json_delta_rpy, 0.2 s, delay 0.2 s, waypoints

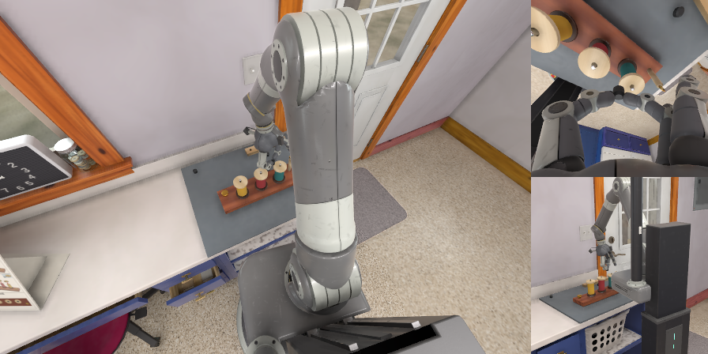R 528 -29 984, -9 -16 -98, 68 -73 6, 13, tips 0 -20 158, 30 105 172, 0 16 161, -30 95 176. Base. Head -15 56. Camera 9 139 1661, 55 -14 -82, -25 -97 0

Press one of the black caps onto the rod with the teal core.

{"arm": {"position": {"x": 6.8, "y": -39.4, "z": -8.4}, "rotation": {"roll": -0.3, "pitch": -0.4, "yaw": -6.2}, "grip": 0.00, "thumb": {"thumb_x": 0.0, "thumb_y": 7.4, "thumb_z": -3.8}, "index": {"index_x": 0.0, "index_y": 4.0, "index_z": -2.6}, "middle": {"middle_x": 0.0, "middle_y": -12.4, "middle_z": -6.6}, "ring": {"ring_x": 0.0, "ring_y": 0.2, "ring_z": -0.1}}, "head": {"pan": 0.1, "tilt": 0.0}}
